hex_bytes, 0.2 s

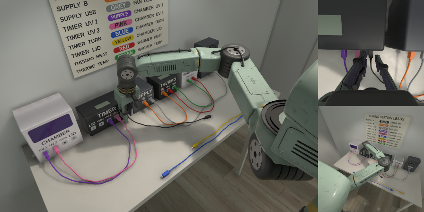R -153 593 681, -14 98 16, 76 0 65, 22. Base. Camera 647, -2 63 77, 100 3 0

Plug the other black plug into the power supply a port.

81B80374F800800800D12800800800
